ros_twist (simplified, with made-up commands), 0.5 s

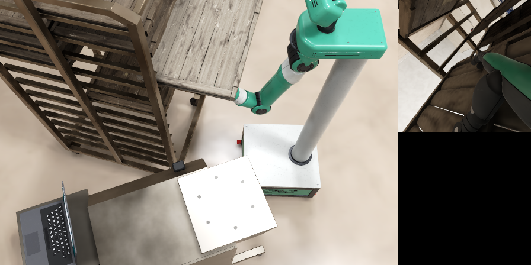R 491 -233 1317, -40 -88 26, 90 -43 -5, 119, tips 21 -45 130, 30 160 130, 7 161 131. Camera 434 1003 2758, 5 -43 -90, -100 -4 -4

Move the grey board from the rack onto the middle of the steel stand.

twist: {linear: {x: -0.115, y: 0.029, z: -0.010}, angular: {x: 0.00, y: 0.00, z: 0.00}}
gripper: {position: 0.119}
thumb: {thumb_x: 0.000, thumb_y: 0.000, thumb_z: 0.000}
index: {index_x: 0.000, index_y: 0.000, index_z: 0.000}
middle: {middle_x: -0.002, middle_y: -0.001, middle_z: 0.001}
